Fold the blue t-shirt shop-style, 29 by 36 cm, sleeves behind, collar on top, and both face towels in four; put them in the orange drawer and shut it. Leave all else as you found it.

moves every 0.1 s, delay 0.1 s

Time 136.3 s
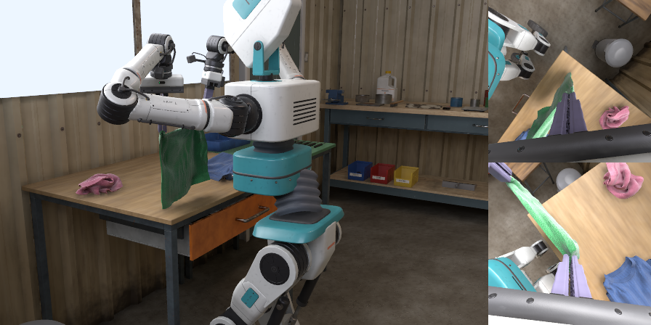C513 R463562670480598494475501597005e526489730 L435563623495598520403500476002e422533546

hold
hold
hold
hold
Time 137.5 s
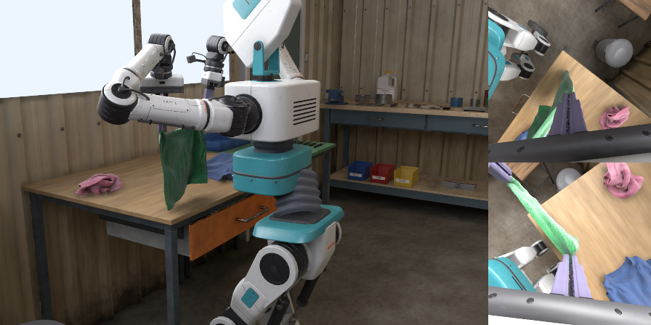C513 R463562670480598494475501597005e526490731 L435563623495598520403500476002e422533546

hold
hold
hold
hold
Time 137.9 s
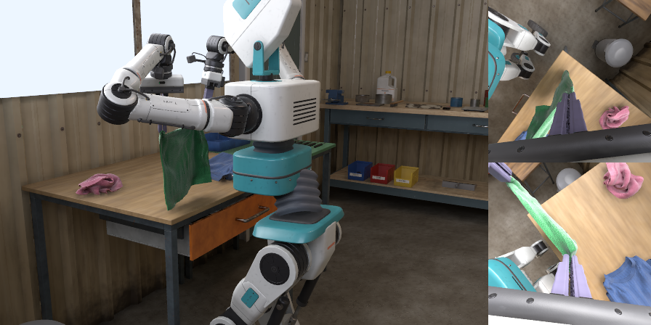C513 R463562670480598494475501597005e526490731 L435563623495598520403500476002e422533546

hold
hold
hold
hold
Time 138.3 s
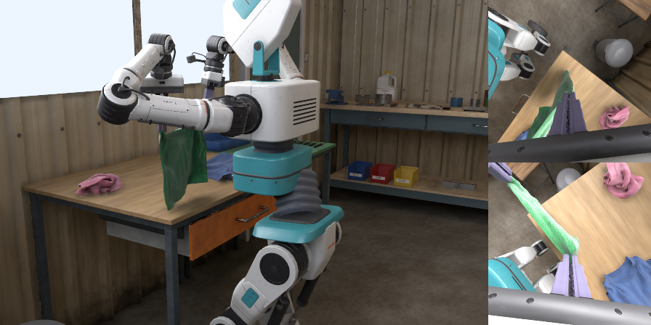C513 R463562670480598494475501597005e526490731 L435563623495598520403500476002e422533546

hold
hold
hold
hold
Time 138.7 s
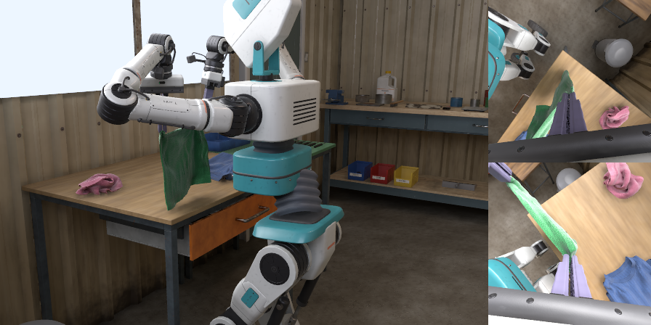C513 R463562670480598494475501597005e526490731 L435563623495598520403500476002e422533546

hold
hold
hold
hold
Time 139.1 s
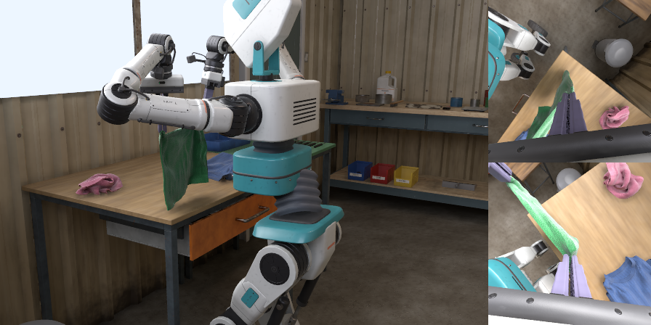C513 R463562670480598494475501597005e526490731 L435563623495598520403500476002e422533546

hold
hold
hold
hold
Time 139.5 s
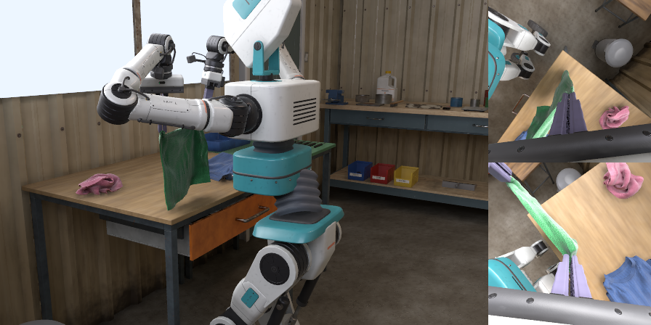C513 R463562670480598494475501597005e526490731 L435563623495598520403500476002e422533546

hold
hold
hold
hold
